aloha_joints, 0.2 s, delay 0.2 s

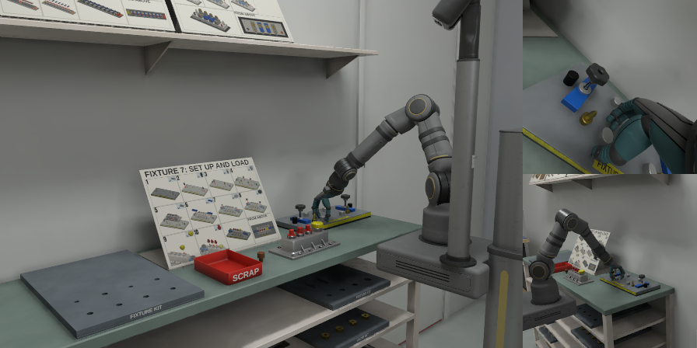R joints 37 27 50 120 -87 26 87, 509 45 34, 0 0 -100, 99 -14 0, 41, tips 13 14 104, 17 71 104, 3 64 105. Torso joints 536. Base. Camera -618 1314 463, 75 -65 -16, -66 -75 -1
[0.649, 0.476, 0.867, 2.098, -1.522, 0.460, 1.527, 0.51, 0.013, 0.014, 0.104, 0.017, 0.071, 0.104, 0.003, 0.064, 0.105, 0.536, 0.000, 0.000, 0.000]

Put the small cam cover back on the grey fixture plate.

[0.772, 0.400, 1.012, 2.080, -1.281, 0.491, 1.304, 0.44, 0.013, 0.019, 0.104, 0.018, 0.065, 0.105, 0.004, 0.064, 0.105, 0.535, 0.000, 0.000, 0.000]
